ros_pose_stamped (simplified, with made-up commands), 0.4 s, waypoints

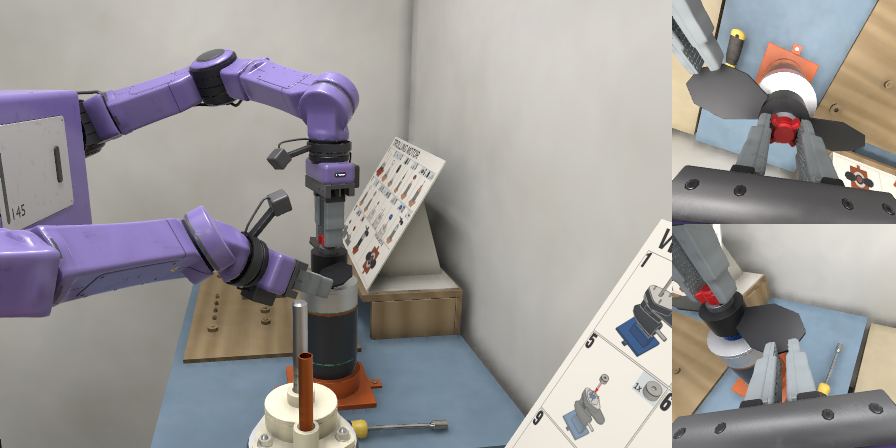R 548 -50 234, 65 60 -47, 68 -73 0, 12. L 559 61 276, 0 0 -100, -39 92 0, 30. Base. Camera 598 -827 535, -3 97 -26, 100 3 0
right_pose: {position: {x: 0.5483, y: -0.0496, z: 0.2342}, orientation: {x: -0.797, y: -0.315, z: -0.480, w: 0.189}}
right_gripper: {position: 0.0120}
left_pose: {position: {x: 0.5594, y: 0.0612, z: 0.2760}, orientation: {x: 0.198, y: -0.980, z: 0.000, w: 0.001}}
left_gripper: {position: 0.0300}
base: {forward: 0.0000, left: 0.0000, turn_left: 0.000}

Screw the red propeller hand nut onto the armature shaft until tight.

right_pose: {position: {x: 0.5492, y: -0.0496, z: 0.2341}, orientation: {x: -0.796, y: -0.315, z: -0.481, w: 0.189}}
left_pose: {position: {x: 0.5609, y: 0.0607, z: 0.2759}, orientation: {x: 0.217, y: -0.976, z: 0.002, w: -0.004}}
left_gripper: {position: 0.0460}
base: {forward: 0.0000, left: -0.0001, turn_left: 0.000}
